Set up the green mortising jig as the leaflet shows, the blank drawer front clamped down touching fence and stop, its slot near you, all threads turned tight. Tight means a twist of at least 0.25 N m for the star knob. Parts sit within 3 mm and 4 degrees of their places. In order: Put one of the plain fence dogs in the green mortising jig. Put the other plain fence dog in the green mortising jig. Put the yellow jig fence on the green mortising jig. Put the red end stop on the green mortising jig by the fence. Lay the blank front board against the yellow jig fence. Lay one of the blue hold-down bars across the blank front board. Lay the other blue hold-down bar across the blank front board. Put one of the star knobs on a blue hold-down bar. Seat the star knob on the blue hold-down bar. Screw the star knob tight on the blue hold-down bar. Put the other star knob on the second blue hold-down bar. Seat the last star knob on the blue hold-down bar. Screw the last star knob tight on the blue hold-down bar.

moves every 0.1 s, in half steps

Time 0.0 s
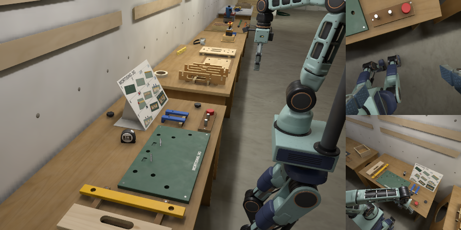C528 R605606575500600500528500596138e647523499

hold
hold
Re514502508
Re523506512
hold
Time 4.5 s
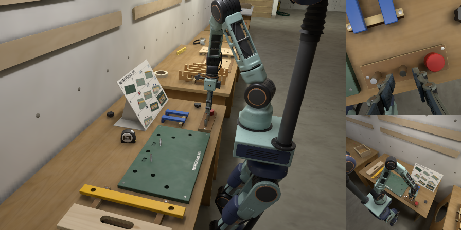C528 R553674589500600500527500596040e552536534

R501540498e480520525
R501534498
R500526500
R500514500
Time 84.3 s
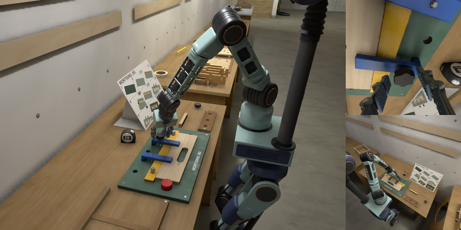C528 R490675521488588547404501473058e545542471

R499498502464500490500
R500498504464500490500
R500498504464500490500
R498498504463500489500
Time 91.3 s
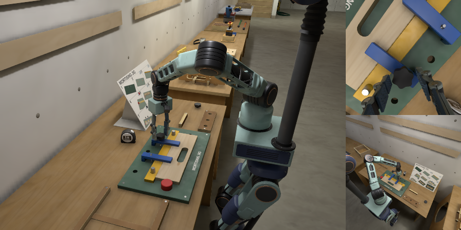C528 R489674523500600500424500435054e531563458

R499500502500420500500
R500500500500402500500
R500500500500396500500
R502500501500392500500e509468530
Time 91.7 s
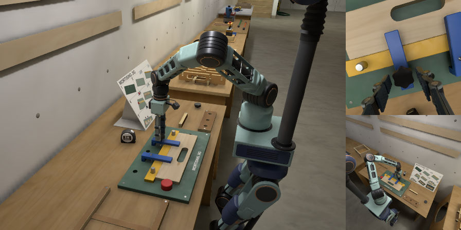C528 R489674523500600500482500402054e532557464

R500500500502392501500
R500500500500392500500
R500500500500392500500
R500500500500394500500
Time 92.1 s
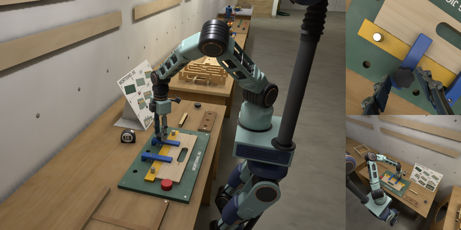C528 R489674523500600500560500420054e534550472

R501500498500394500500e509474534
R500500500500394500500
R499500502500392500500
R500498500500394500500
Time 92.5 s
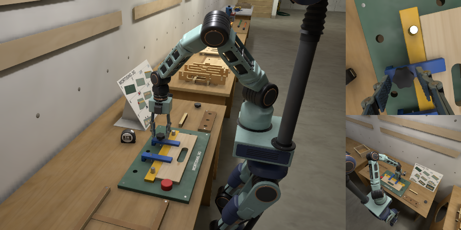C528 R489675523500600500599500488054e536545480

R500498500500394500500
R502500501500394500500
R500500500500392500500e507486533
R500500500500392500500
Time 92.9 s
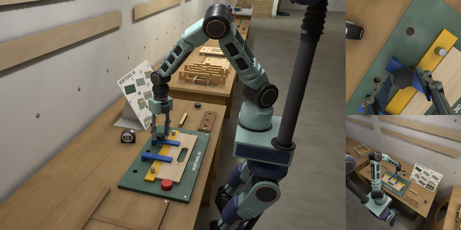C528 R489674523500600500577500564054e538540489

R500500500500394500500
R500500500500394500500
R500500500500394500500
R500500500500392500500
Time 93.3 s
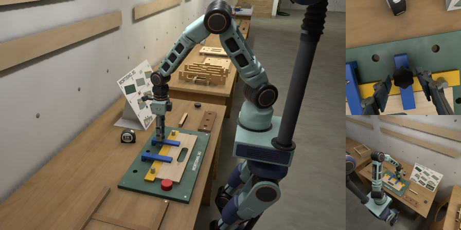C528 R489674523500600500507500600054e540538497

R500500500500394500500
R500500500500394500500e505494525
R500500500500394500500
R500500500500392500500
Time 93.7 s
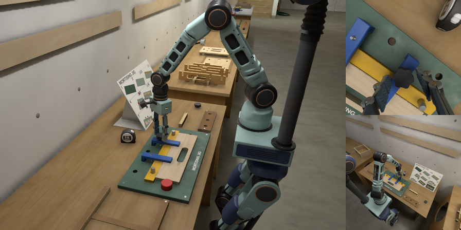C528 R489674523500600500433500574054e541537504

R502500501500392500500
R501500498500394500500
R501502498500396500500
R500500500500394500500
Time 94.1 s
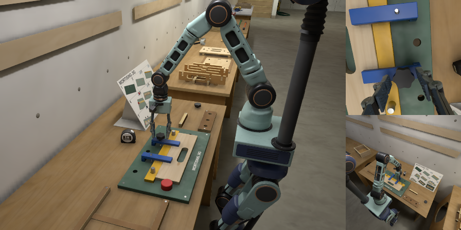C528 R489674523500600500401500511054e542536511

R499500502500394500500e506500523
R500500500500396500500
R500500500500418500500
R502500501500442500500
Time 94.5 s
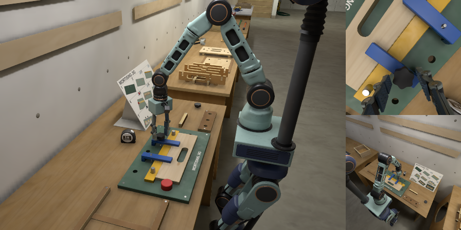C528 R489674523500600500421500439054e544536516

R500500500500470500500
hold
hold
hold
R500500500500500500460
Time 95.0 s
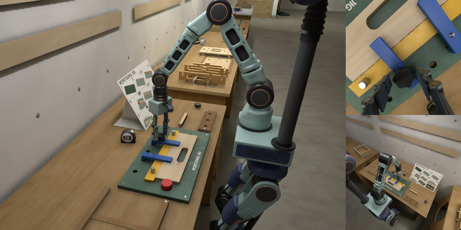C528 R489674523500600500434500424054e544536517

R500500500500500500460
R500500500500500500460
R500500500500502500460
R502500501500500500490
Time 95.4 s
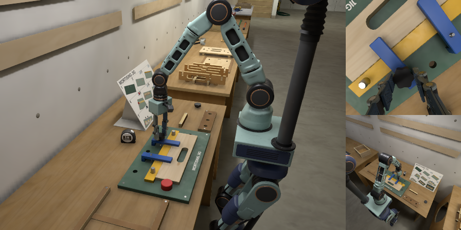C528 R489674523500600500435500424041e544536517

R502500501500500500490
R502500501500516500490
R502500501500542500500
R502500501500568500500
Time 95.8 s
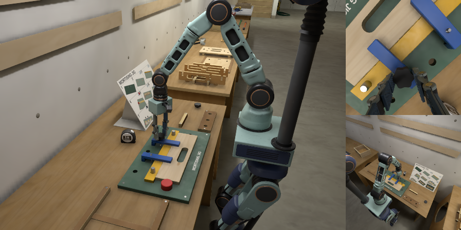C528 R489674523500600500424500435040e544536516

R500500500500592500500
R500500500500604500500
R500500500500606500500e494500465
R500500500500606500500
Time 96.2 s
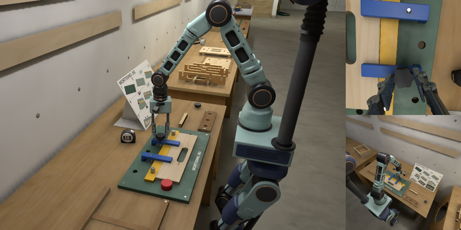C528 R489674523500600500400500493040e542536510

R500500500500606500500
R500500500500608500500
R500500500502608501500
R500500500502606501500
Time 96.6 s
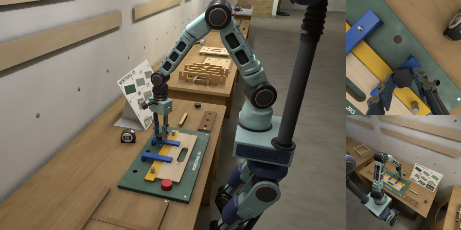C528 R489674523500600500433500574040e541537504

R500500500500608500500e493506462
R500500500500608500500
R500500500502608501500
R500500500500608500500
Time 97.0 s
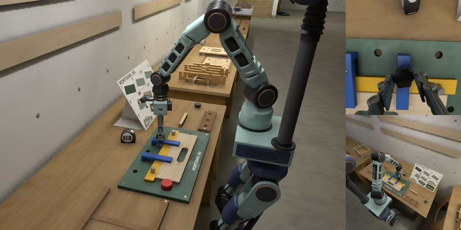C528 R489675523500600500508500600040e540538497

R500500500500608500500
R500500500500606500500e491514457
R499500502500606500500
R499500502500606500500
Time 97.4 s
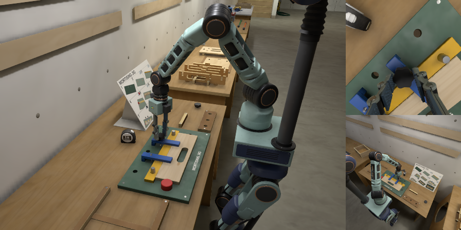C528 R489675523500600500571500570040e538541488

R499500502500608500500
R499500502500606500500
R500500500502606501500
R500500500500606500500e490526454
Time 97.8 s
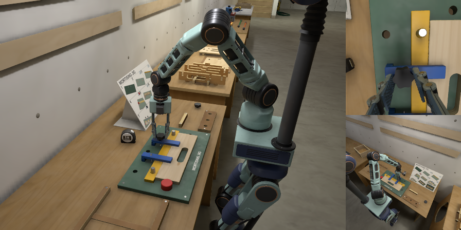C528 R489675523500600500599500487040e536545480

R499500502500608500500
R499500502501608498500
R500500500501608498500
R500500500500606500500
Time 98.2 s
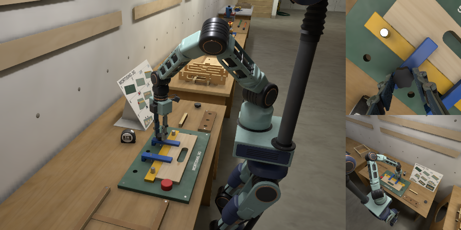C528 R489675523500600500559500419040e534551471

R500500500500606500500e490534459
R500500500500606500500
R500500500500606500500
R500500500500608500500
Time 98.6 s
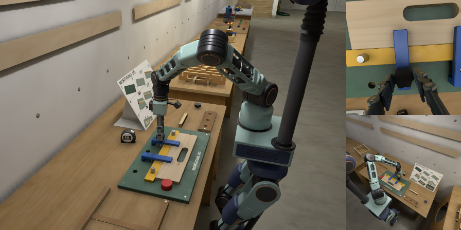C528 R489675523500600500483500402040e532558463

R500500500500608500500e490538468
R500500500500594500500
R500500500500570500500
R500500500499544502500
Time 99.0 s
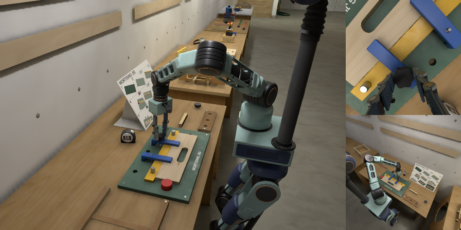C528 R489675523500600500424500435040e531564457

R500498500499520502500
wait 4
R498498499
R498496499
hold
hold
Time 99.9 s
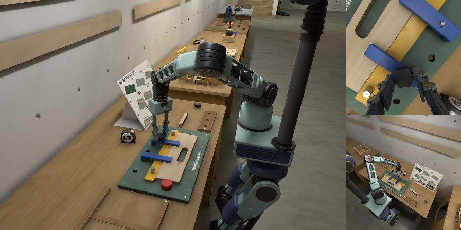C528 R489675523500600500418500442040e531565457

R498496499500500500514
hold
hold
hold
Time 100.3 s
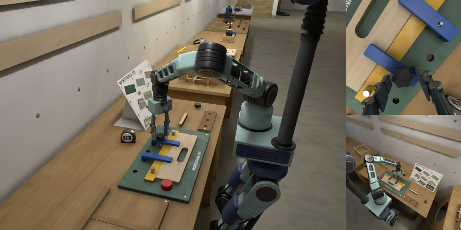C528 R489674523500600501418500442054e531565457

R502502501499484502500
R500502500500458500500e502490508
R500500500500430500500
R500500500500408500500
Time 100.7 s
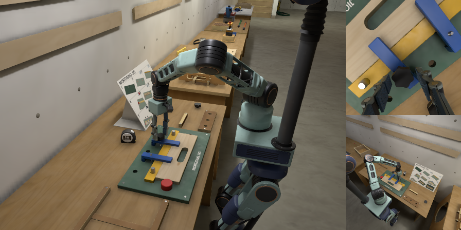C528 R489675523500600500433500426054e531562459

R502500501500398500500e507468526
R500500500501394498500
R500500500501394498500
R500498500500394500500
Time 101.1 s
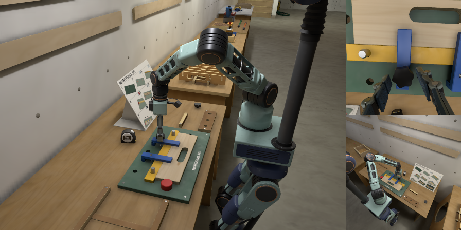C528 R489675523500600500513500401054e533555466

R502498501500392500500e511468535
R500500500500392500500
R500500500500394500500
R500500500500394500500
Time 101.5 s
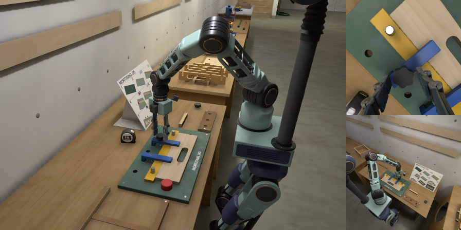C528 R489674523500600500581500441054e535548474

R502500501500394500500
R500500500500392500500e508480536
R500500500500394500500
R500500500500394500500
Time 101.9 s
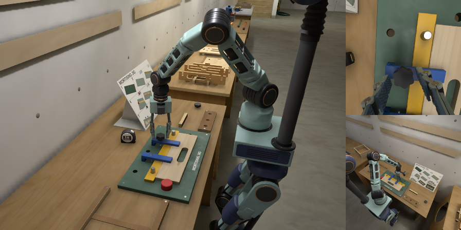C528 R489675523500600500598500519054e537543483

R500500500500394500500
R500500500500392500500
R500500500501394498500
R500500500501394498500e506490531
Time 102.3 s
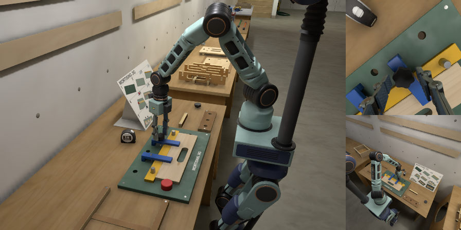C528 R489675523500600500554500584054e539540492

R500500500500394500500
R500500500500394500500
R502500501500392500500
R500500500500394500500e506494531
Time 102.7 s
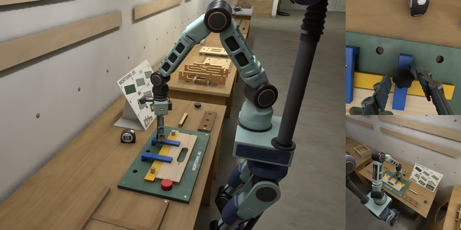C528 R489675523500600500486500599054e540537499

R500500500500394500500
R500500500500394500500
R500498500500394500500
R500500500500394500500
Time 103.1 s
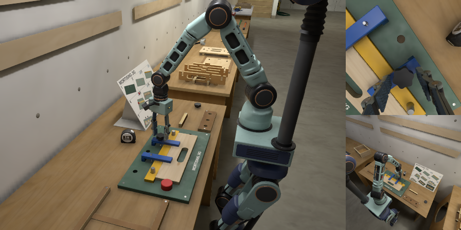C528 R489674523499600500413499550054e542536506

R500500500500394500500e502498526
R500500500500394500500
R501500498500394500500
R500500500500394500500
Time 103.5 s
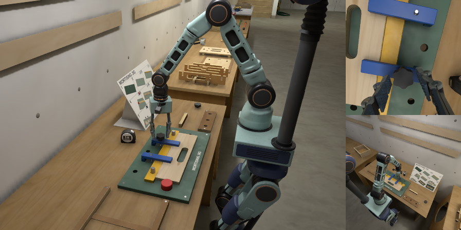C528 R489674523499600500404500471054e543536513

R500500500500406500500
R500500500500430500500
R500500500500458500500
R500500500500482500500
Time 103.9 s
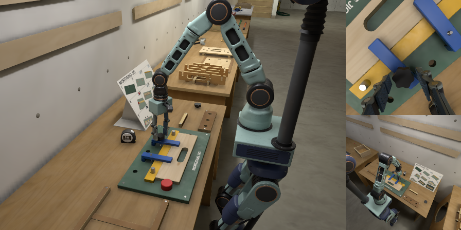C528 R489674523499600500431500428054e544536518

hold
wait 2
R500502500500500500500
hold
hold
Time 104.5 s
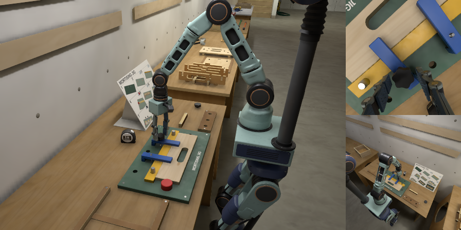C528 R489675523499600500434500425054e544536518

hold
R500500500500500500460
R500500500500500500460
R500500500500500500460
R500500500500500500460
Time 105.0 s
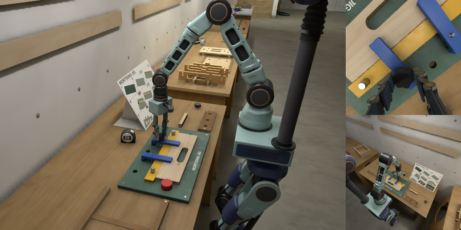C528 R489675523500600500434500425041e544536518

R500500500500500500490
R500500500500500500490
R500500500500516500490
R500500500500542500500
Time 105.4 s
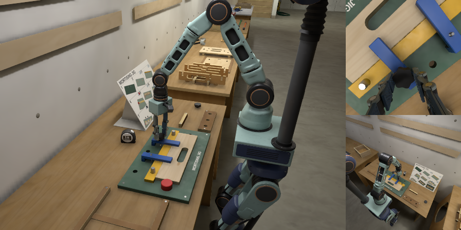C528 R489675523500600500431500428040e544536518

R500502500500568500500e495500475
R500502500500590500500
R500502500500602500500
R500502500500608500500
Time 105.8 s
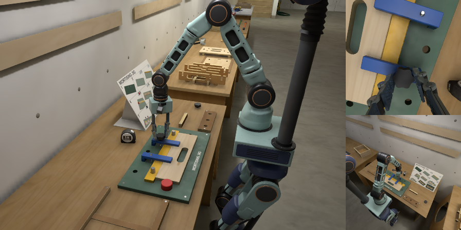C528 R489675523500600500402500482040e543536512

R500500500500608500500
R500500500500608500500
R500500500500608500500e492504464
R500500500500606500500
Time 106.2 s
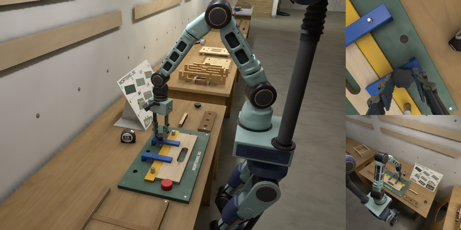C528 R489675523500600500420500560040e541537505

R500500500500606500500
R500500500500608500500
R500500500500608500500
R500500500500606500500e492510460
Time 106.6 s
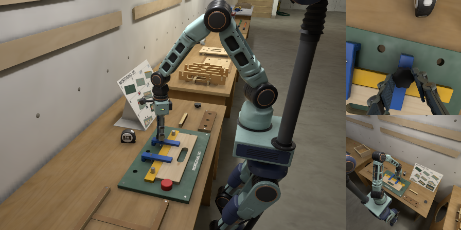C528 R489675523500600500489500599040e540538498

R500500500500604500500
R500500500500606500500
R500500500500606500500
R500500500500608500500
